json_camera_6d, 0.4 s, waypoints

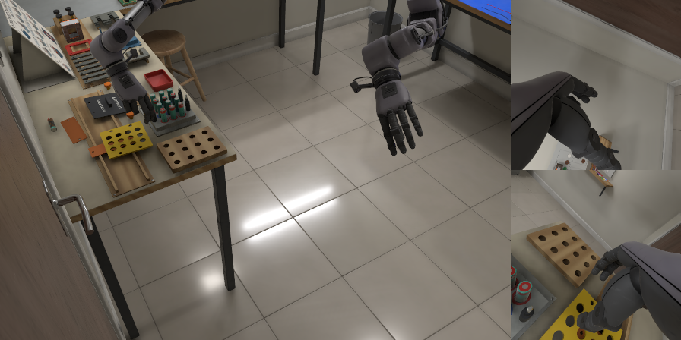R -356 -178 1459, 4 73 68, 67 49 -56, 65, tips 15 7 124, 24 87 125, 5 87 125, -11 40 66, -27 38 59. L 333 -65 1076, 40 90 17, 33 -32 89, 96, tips 15 12 123, 26 -105 124, 5 -106 125, -16 -106 122, -40 -102 103. Base. Camera 1778, -2 -73 -69
{"right": {"position": [-0.356, -0.178, 1.459], "rotation": [0.741, -0.476, 0.473, 0.670, 0.485, -0.562], "gripper": 0.065, "thumb": [0.015, 0.007, 0.124], "index": [0.024, 0.087, 0.125], "middle": [0.005, 0.087, 0.125], "ring": [-0.011, 0.040, 0.066], "little": [-0.027, 0.038, 0.059]}, "left": {"position": [0.333, -0.065, 1.076], "rotation": [-0.852, 0.302, 0.428, 0.334, -0.317, 0.888], "gripper": 0.096, "thumb": [0.015, 0.012, 0.123], "index": [0.026, -0.105, 0.124], "middle": [0.005, -0.106, 0.125], "ring": [-0.016, -0.106, 0.122], "little": [-0.040, -0.102, 0.103]}, "base": [0.000, 0.000, 0.000]}

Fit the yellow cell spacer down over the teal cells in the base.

{"right": {"position": [-0.390, -0.136, 1.444], "rotation": [0.855, -0.368, 0.365, 0.518, 0.566, -0.642], "gripper": 0.065, "thumb": [0.015, 0.008, 0.124], "index": [0.024, 0.087, 0.125], "middle": [0.005, 0.087, 0.125], "ring": [-0.011, 0.040, 0.065], "little": [-0.028, 0.037, 0.059]}, "left": {"position": [0.333, -0.065, 1.076], "rotation": [-0.852, 0.299, 0.430, 0.334, -0.321, 0.886], "gripper": 0.096, "thumb": [0.015, 0.012, 0.123], "index": [0.026, -0.105, 0.124], "middle": [0.005, -0.106, 0.125], "ring": [-0.016, -0.106, 0.122], "little": [-0.040, -0.102, 0.103]}, "base": [0.000, 0.000, 0.000]}
